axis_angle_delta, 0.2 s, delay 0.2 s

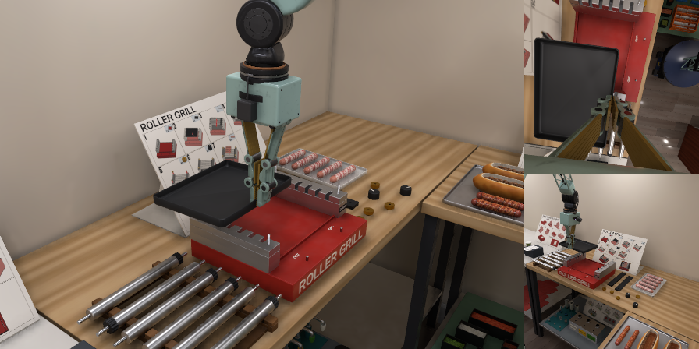R 758 281 206, 0 2 -100, -100 -2 0, 2. Base. Camera 195 1043 688, 54 -73 -42, -80 -60 1

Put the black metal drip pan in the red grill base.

position: -2.5 -10.5 0.8; rotation: -0.57 0.11 -0.81 1.5; gripper: 0.0
